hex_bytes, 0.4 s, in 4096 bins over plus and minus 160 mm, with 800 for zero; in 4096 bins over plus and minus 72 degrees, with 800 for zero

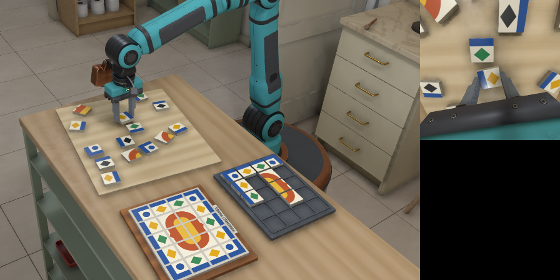R -191 930 1343, 0 100 0, -76 0 -65, 44. Camera 1824, 5 60 80, 100 -9 0

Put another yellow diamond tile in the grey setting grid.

A1D7C26BB80080268CAED
